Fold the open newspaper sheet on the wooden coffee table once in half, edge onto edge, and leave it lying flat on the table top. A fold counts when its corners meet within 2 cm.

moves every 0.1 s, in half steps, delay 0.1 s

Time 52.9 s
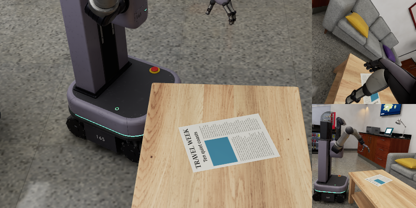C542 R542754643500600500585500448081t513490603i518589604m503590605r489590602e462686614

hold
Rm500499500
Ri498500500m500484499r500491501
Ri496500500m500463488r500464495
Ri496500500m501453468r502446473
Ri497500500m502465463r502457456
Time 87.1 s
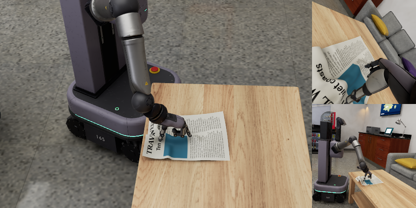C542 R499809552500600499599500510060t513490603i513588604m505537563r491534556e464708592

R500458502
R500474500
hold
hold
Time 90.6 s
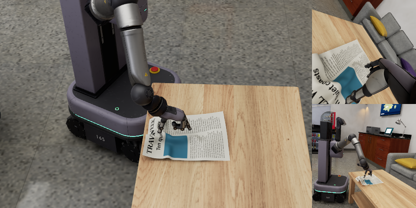C542 R499804552500600500599500510060t513489603i514588604m505536570r491533559e463704594

Ri503501500m499546529r498548540
Rm500540512r499548523
Rr499534504
Rm500510499r500517498
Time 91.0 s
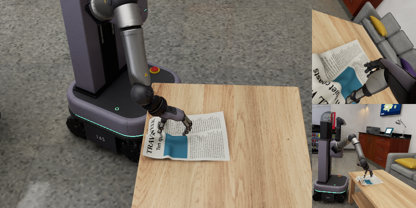C542 R499804552500600500599500510081t513489603i517589604m503584606r490579604e463704594

Rr500508498
R493498512500500502500
R482496527500500504500
R467496548502500508500
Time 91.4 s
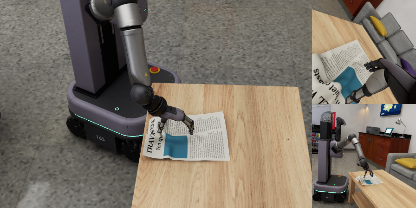C542 R499804553500600500599500510081t513490603i517589604m503589605r489590602e463703595

R454494567501502512500
R443498583503504516500e488454537
R439500591503504520500e490454541
R438506593503504524500
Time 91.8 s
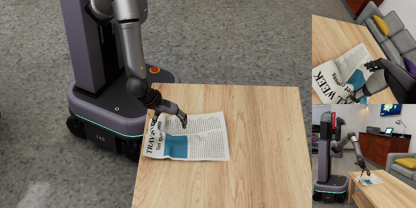C542 R491803564493600501599507509081t513490603i517589604m503590605r489590602e461696600

R443514589502504528500
R453522575504506530500
R469528554504506530500
R484534533505504524500
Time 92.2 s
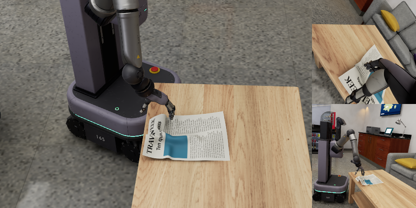C542 R482806577478598503597522506081t513490603i517589604m503590605r489590602e465693606

R493538516
R498538506
R500534502
R502526502
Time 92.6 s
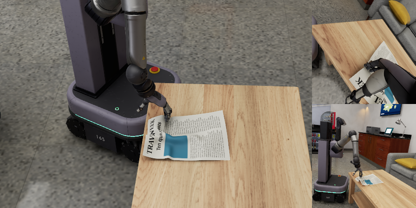C542 R480812580470595505595530506081t513490603i517589604m503589605r489590602e469697604

R500516502
R500498502
R500478500e493486512
R500460494e498478526
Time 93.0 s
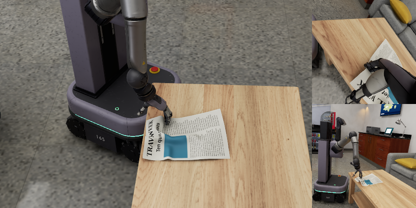C542 R480814580470595504595530506081t513490603i517589604m503589605r489590602e468697604

R499448484
R498456468
R497474450
R497504450
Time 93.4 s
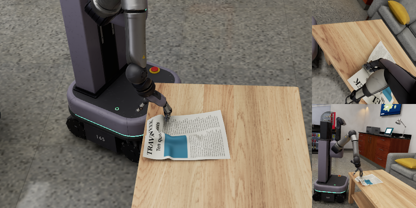C542 R480807577470595504595530506081t513490603i517589604m503589605r489590602e469695607

R498532462
R499544480
R500542492
R500530498
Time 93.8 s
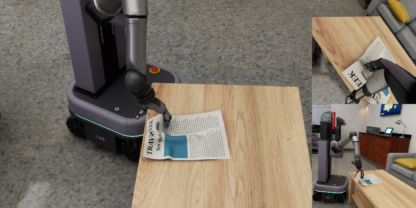C542 R480812571470595505595530506081t513490603i517589604m503589605r489590602e470700602

hold
R500498500
R500480502m500500501
R498462494
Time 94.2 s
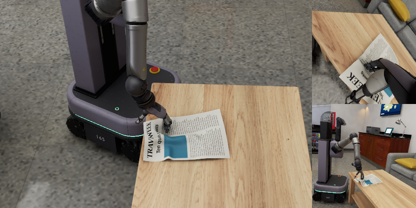C542 R480814571470595505595530506081t513489603i517589604m503590605r489590602e470701601

R499448482e501476524
R498454464
R495474448
R495504448
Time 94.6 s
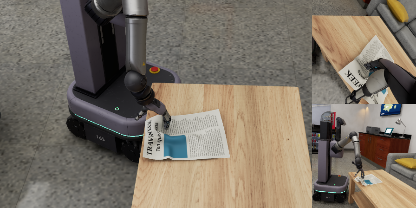C542 R479807567470595504595530506081t513489603i517589604m503590606r489590602e471699603

R496532462
R499542478
R501540490
R500530498
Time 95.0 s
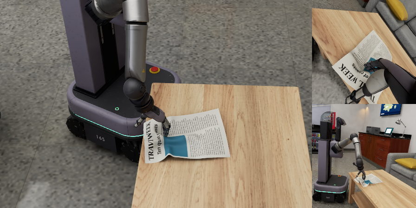C542 R479811561470595505595530506081t513489603i517589604m503590606r490590602e471704599

R500520502
R500500502
R500478500
R506460500m500501499e499478518
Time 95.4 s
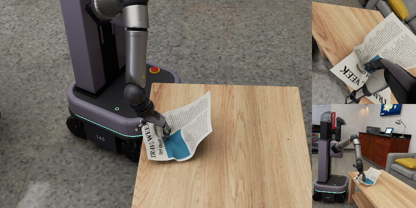C542 R479814561470595504595530506081t513489603i517589604m503589606r489590602e471705598

R518448497
R534454496
R551474493
R551504493
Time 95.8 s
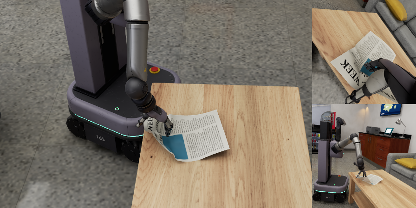C542 R482807560470595504595530506081t513489603i517589604m503590605r489590602e473702602

R538532494m500500501
R520542495
R508542498
R504530500
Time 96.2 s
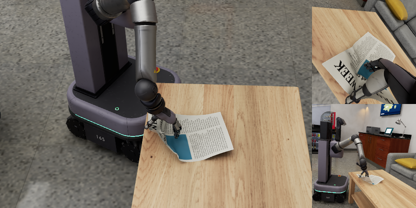C542 R488812559470595505595530506081t513489603i517589604m503590606r489590602e476707600

hold
R500498502
R500480502
R506462502m500499499
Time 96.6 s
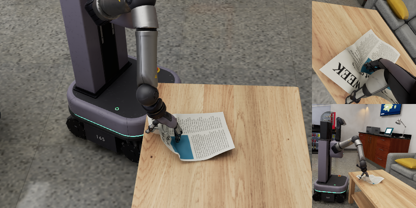C542 R488814559470595504595530506081t513489603i517589604m503590606r489590602e476708600

R516448501m500499500
R532454502e508480527
R546472503
R546504505
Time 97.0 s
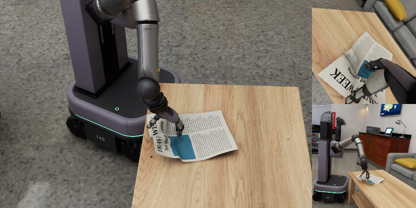C542 R492807559470595504595530506081t513489603i517589604m503589605r489590602e478705604

R534530504
R520544503
R510542501
R502530500
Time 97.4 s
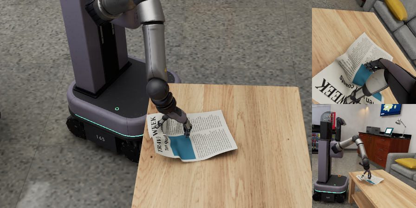C542 R497812559470595505595530506081t513489603i517589604m503589606r489590602e480709602

R500518502
R500498502
R500478502m500501500
R500458500
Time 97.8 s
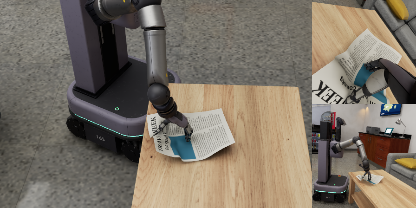C542 R497814559470595505595530506081t513489603i517589604m503589606r489590602e480710602

R500438500
R500432502
R500430502e490460527
R500446502
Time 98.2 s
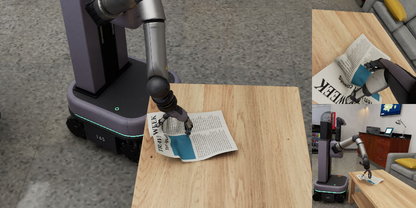C542 R497805559470595504595530506081t513489603i517589604m503590606r489590602e480704606

hold
hold
hold
hold
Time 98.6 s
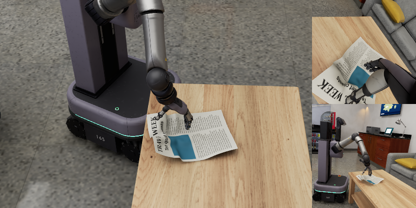C542 R497800559470595504595530506081t513489603i517589604m503590606r489590602e479702608

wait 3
Ri499500500m500491500r500497501
Ri498500500m500472494r500480499
Ri496500500m501451473r501451484
Ri496500500m502458460r502449462
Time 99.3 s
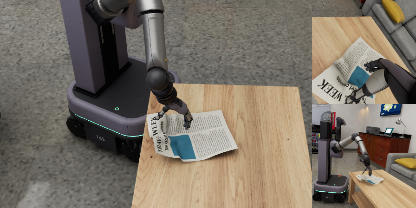C542 R497800559470595504595530506078t513489603i516589604m503570603r490576603e479702608

Rm502478466r502468458
Rm501495482
Rm500499494r500499487
Rr500500494
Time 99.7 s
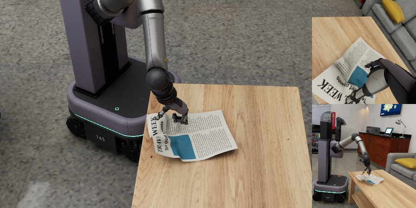C542 R497800559470595504595530506061t513489603i513588604m505537564r492534560e479702608

R496496500500500498500t500505501i500494501m500500499
R484492497501502490500t500512501i500488501
R470490494501502480500t500513501i500488501
R460488492502502468500t500512500i500492499
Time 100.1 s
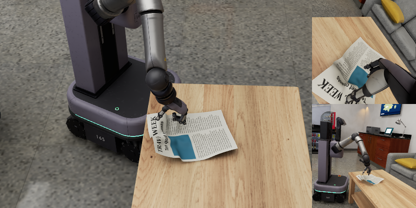C542 R496799559473596505596527505047t513497605i513578606m505537563r491534555e476701606

R457490489502502460500t500512500i500492499
R455492489505502456500t500512500i500490500
R455494489505502456500t500508500
R455496489505502456500t500513499i501487499m500500498r500500499
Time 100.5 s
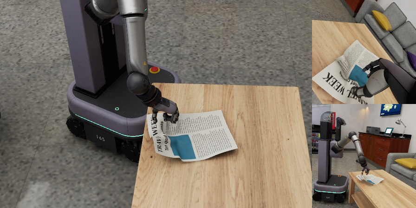C542 R490798557494600507600506504028t513512605i513567606m505537563r491534555e460698598

R455500489505502456500t500501500i500496500m500500499r500501500
R453504489505502454500t500502500r500500501
R453508489503502454500m500500501r500500501
R455512489503504454500e400548460
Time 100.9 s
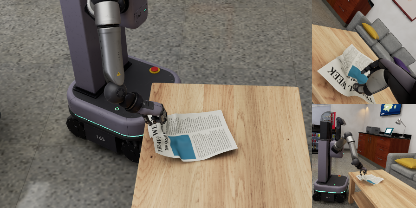C542 R483798555519598510598480503020t513517604i513561606m505537562r491534556e444702590

R457516489503504456500e406556462
R458520492505504456500e412566465
R460524494505502456500
R464530496505502454500
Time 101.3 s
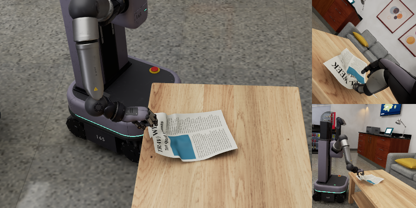C542 R477801553544589511590456501020t513517604i513562606m505537562r491534556e429712584

R470536496505502456500
R476540497504502458500
R486542499502502466500
R500540500501502478500
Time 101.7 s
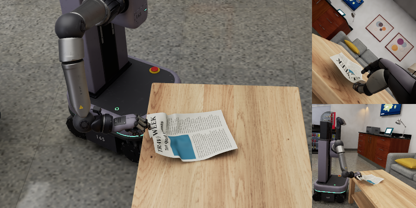C542 R473806553564576513576436498020t513517604i513562606m505537562r491534556e419727581

R516536503501502488500
R532528506
R542520506
R546512507
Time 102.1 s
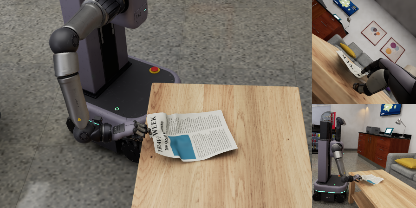C542 R476812553570570513571430497020t513517604i513562606m505537562r491534556e415735580

R546506507e490520501
R538500504
R528496504
R518496503
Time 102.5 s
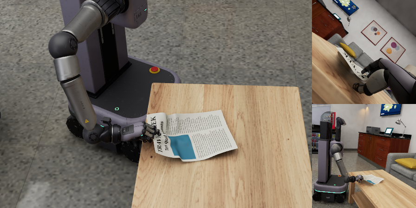C542 R482813554570570513571430497019t513517604i513562606m505537562r491534556e414738580

hold
hold
hold
R500498498500498504500t500502500i500497500
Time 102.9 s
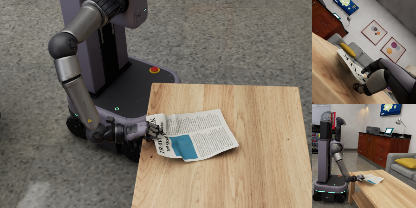C542 R484813554570571513571430497020t513517604i513562606m505537562r491534556e414738580

R502498496498498506500t500505500i500494500
R502496494498498508500i500494500
R502496492498498508500t500505500i500493500
R502494492500498508500t499504500i500493500
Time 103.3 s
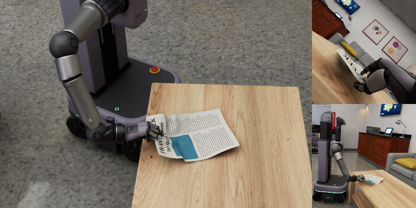C542 R484813553567573513574432499012t513522604i513555606m505537562r491534556e415736580

R504494492500496508500t499504500i500493500
R504492496498496508500t500504500i501493500
R502492498498496508500t500504500i501493500
R502490500498498508500t500505500i501493499
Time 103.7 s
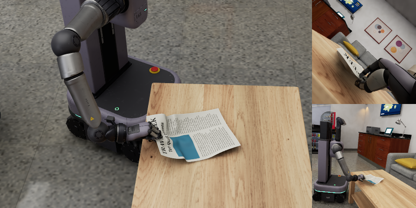C542 R484812552563576514577436501002t513527605i514546606m505537562r491534556e418734580

R502488500498498508500t500505500i501493498
R502486500498498508500t500505500i501494498
R502484502500498508500t500505500
R504484502500496508500t500506499
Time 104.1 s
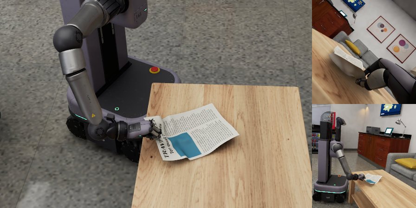C542 R485810552560579513579439502000t513530605i514542605m505537562r491534556e420730580

R504484502498496508500t500507499
R506482502497498514500t500508499
R508478502495498520500t500505498i500498499
R512470505492500530500t501507497i501495498m500500498r500500498
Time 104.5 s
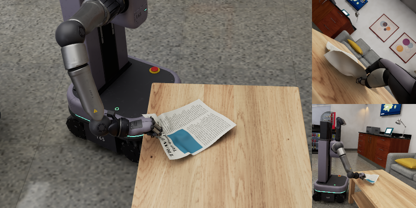C542 R485808552554583513583445504000t512533605i514544606m505537562r491534556e423724580

R514466505492500538500t501507498i501494498m500500497e545422523
R518462505490500541500r500500497e556416529
R518464505489500543500m500500497e564418534
R522466505487500545500r500500498e574422538
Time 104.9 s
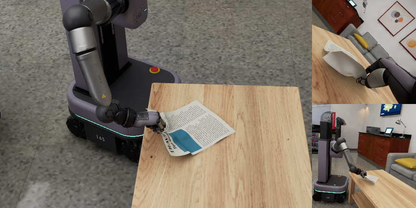C542 R487803553535593509593465507000t512533605i514544606m505537559r491534553e432711584

R524470505487500545500r500501498
R526474508489500545500
R526476508489500545500
R526478508489500545500
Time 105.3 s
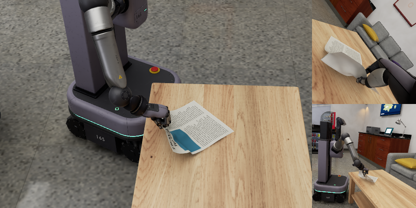C542 R491798554507600502599493508000t512534605i514545606m505537558r491535551e446701592

R524482507489500545500
R524484507489500545500
R526488508489500545500
R526490508487500545500
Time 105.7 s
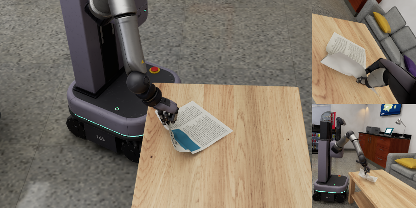C542 R493796554484599497598516508000t512534605i514545606m505537558r491535551e464697601

R526492508487500545500
R526492508487500545500
R526494508489500543500
R526496508489500545500
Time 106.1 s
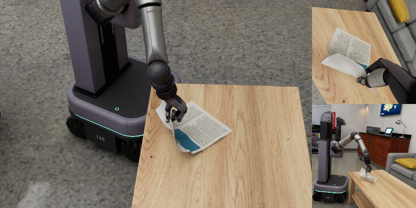C542 R496795555459591490591541506000t512534605i514545606m505537558r491535551e481700612

R528498508489500545500e577548553
R530500508487500545500e571556550
R530502508487500545500
R529502510487500545500
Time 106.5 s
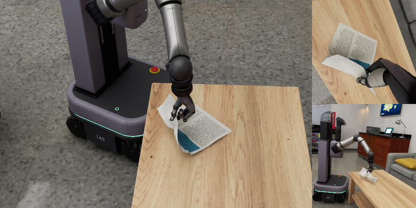C542 R500794556438577485577563503000t512534605i514545606m505537558r491535551e493709621

R529504510489500543500
R527504510490500539500
R522504507492500532500
R514502505495500522500
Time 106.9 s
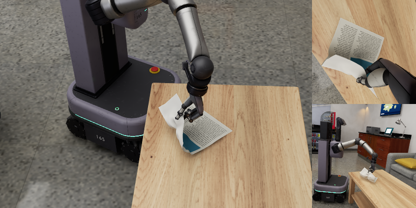C542 R504795557422560481561579499000t512534605i514545606m505537558r491535551e500719626

hold
hold
hold
hold
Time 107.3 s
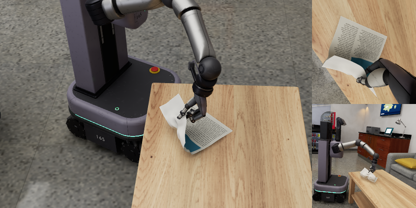C542 R505795557419556480557582498000t512534605i514545606m505537558r491535551e501722626

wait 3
R500498502
hold
Re492486492
Re487478485
R504502508498500506500
R513508523495500514500
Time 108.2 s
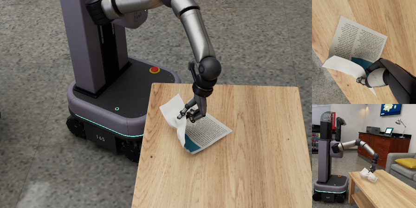C542 R505795558418554480556583498000t512534605i514545606m505537558r491535551e500720625

R522518539495500520500
R529524554495500520500
R532528562498500508500e516518539
R534528566503498490500e502484530
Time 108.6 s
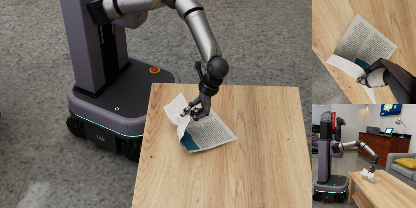C542 R509798564414546479548587496000t512534605i514545606m505537558r491535551e504724630

R532526562506498474500e491458519
R533522554510494465500
R529516544510492461500
R526512536512486459500
